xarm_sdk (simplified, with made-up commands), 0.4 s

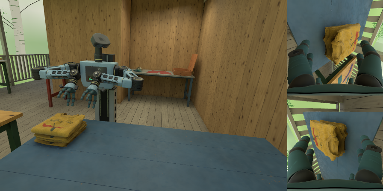R 450 -83 155, 71 4 -71, -71 0 -71, 112, tips 18 -65 131, 19 64 132, -19 64 131, -19 -64 132. L 451 79 155, 70 -5 -71, 71 0 70, 112, tips 18 65 131, 19 -64 132, -19 -64 132, -19 64 132. Base. Camera 1407 558 533, -95 -10 -29, -12 99 6
right.set_servo_cartesian([450.3, -83.1, 155.1, -135.1, 1.7, -88.7])
right.set_gripper_position(850)
right.move_thumb(18.2, -65.2, 131.1)
right.move_index(18.6, 64.4, 131.7)
right.move_middle(-18.6, 64.4, 131.4)
right.move_ring(-18.6, -64.4, 131.8)
left.set_servo_cartesian([450.8, 78.7, 155.0, 135.3, 1.9, 87.8])
left.set_gripper_position(850)
left.move_thumb(18.3, 65.4, 131.5)
left.move_index(18.6, -64.4, 131.6)
left.move_middle(-18.6, -64.4, 131.7)
left.move_ring(-18.6, 64.2, 131.8)
base.move(0.0, 0.0, 0.0)

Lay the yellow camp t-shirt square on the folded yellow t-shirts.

right.set_servo_cartesian([458.9, -99.6, 213.1, -145.5, 0.1, -89.9])
right.move_thumb(18.3, -65.9, 131.1)
right.move_index(18.6, 66.0, 131.5)
right.move_middle(-18.6, 65.1, 131.2)
right.move_ring(-18.6, -66.2, 130.9)
left.set_servo_cartesian([458.9, 96.4, 213.4, 145.7, 0.0, 89.9])
left.move_thumb(18.3, 66.1, 131.4)
left.move_index(18.6, -66.0, 131.5)
left.move_middle(-18.6, -65.9, 131.5)
left.move_ring(-18.6, 65.8, 131.6)
base.move(0.2, 0.0, 0.0)
